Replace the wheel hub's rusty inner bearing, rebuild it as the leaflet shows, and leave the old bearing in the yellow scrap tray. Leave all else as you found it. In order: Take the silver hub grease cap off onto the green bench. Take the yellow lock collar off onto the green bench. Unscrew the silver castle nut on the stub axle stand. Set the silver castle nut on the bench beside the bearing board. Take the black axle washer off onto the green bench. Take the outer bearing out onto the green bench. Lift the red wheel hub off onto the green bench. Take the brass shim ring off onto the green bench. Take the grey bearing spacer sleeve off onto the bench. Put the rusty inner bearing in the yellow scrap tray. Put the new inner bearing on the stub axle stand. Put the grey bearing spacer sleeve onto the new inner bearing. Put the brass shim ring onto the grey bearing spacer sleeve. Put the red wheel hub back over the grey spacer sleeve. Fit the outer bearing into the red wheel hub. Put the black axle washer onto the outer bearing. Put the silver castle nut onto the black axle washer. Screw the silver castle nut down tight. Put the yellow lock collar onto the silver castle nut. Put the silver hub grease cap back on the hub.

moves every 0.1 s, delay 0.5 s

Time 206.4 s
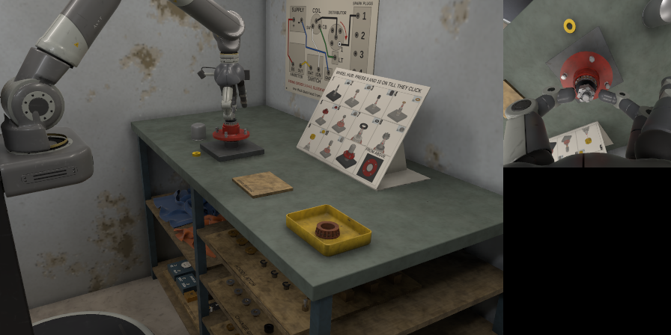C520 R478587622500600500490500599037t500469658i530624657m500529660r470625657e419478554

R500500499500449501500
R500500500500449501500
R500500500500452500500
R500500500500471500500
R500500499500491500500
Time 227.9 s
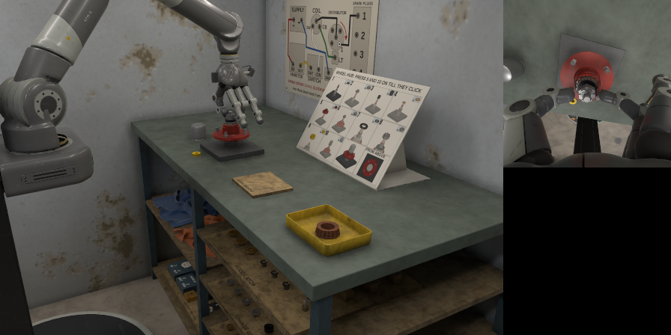C520 R479588621500600500570500429039t500468658i530618663m500530660r470614666e406478567

R500500500500449501500r500501499
R500500500501449500500
R500500501501449500500
R499500500500449500500
R499500500500449500500
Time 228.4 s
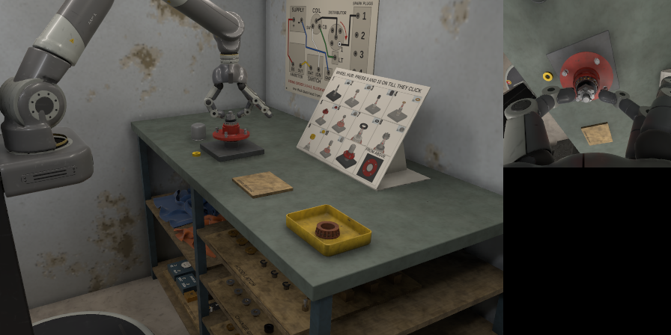C520 R479588622500600500595500530037t500468657i530625657m500529660r470624658e413478561

R499500500500449500500
R499500500500449500500
R499500500500449500500
R500500500500449500500
R500500499500449500500
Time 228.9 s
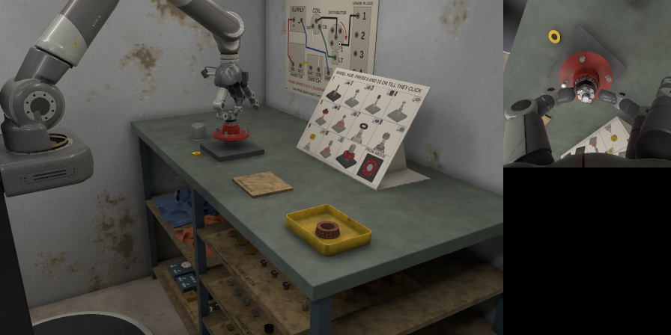C520 R478588622500600500537500593037t500468658i530625657m500529660r470625657e417478556

R500500499500449500500
R499500499500449500500
R500500499500449500500
R500500499500449500500
R500500500500453500500
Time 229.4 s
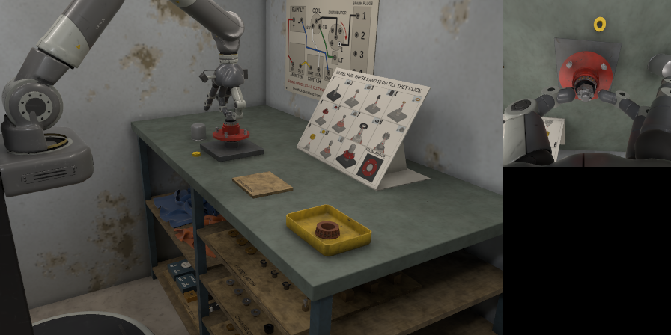C520 R478588622500600501435500576037t500468658i530625657m500529660r470625657e423478550

R500500500500471500500
hold
hold
hold
R500500500500500500500t500505500m500495500
